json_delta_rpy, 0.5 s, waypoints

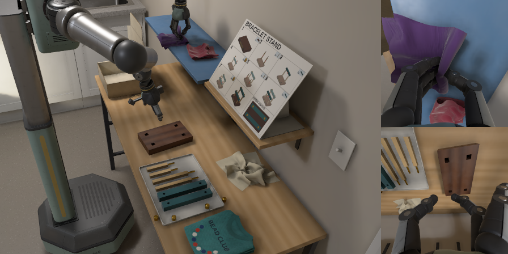R 375 -307 206, 26 0 -96, -3 100 -1, 26, tips 0 -23 145, 23 101 131, 0 21 147, -23 100 132. L 659 126 360, 4 0 -100, 100 -1 4, 0, tips 0 6 143, 23 -15 146, 0 -12 148, -23 -15 146. Base. Camera -17 -1495 1113, 33 72 -61, 92 -40 3

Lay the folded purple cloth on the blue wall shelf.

{"right": {"position": {"x": -0.8, "y": 0.1, "z": 0.7}, "rotation": {"roll": 0.2, "pitch": 0.4, "yaw": 0.0}, "thumb": {"thumb_x": 0.0, "thumb_y": 0.2, "thumb_z": 0.4}, "index": {"index_x": 0.0, "index_y": 2.3, "index_z": -2.6}, "middle": {"middle_x": 0.0, "middle_y": -0.2, "middle_z": 0.2}, "ring": {"ring_x": 0.0, "ring_y": 3.6, "ring_z": -3.6}}, "left": {"position": {"x": 36.8, "y": -0.6, "z": -2.0}, "rotation": {"roll": 0.0, "pitch": -1.2, "yaw": 0.0}, "thumb": {"thumb_x": 0.0, "thumb_y": -6.8, "thumb_z": -3.1}, "index": {"index_x": 0.0, "index_y": 0.3, "index_z": -0.2}, "middle": {"middle_x": 0.0, "middle_y": 11.2, "middle_z": -4.2}, "ring": {"ring_x": 0.0, "ring_y": 0.2, "ring_z": 0.0}}}
